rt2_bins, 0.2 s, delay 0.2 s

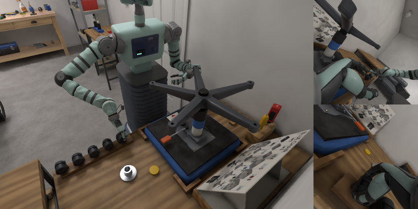R 390 -321 69, 0 0 -100, 100 9 0, 43, tips 13 11 105, 17 66 105, 3 66 105. L 269 102 268, -42 -90 -8, -91 42 0, 50, tips 12 -8 105, 18 -71 105, 3 -70 105. Base. Camera 1067 -429 839, -69 35 -64, 48 88 -3

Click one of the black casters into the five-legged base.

0 129 126 143 128 128 128 168 128 128 128 128 128 128 128 128 128 128 128 128 128 128 128 96 128 128 128 128 128 128 128 128 128 128 128 128
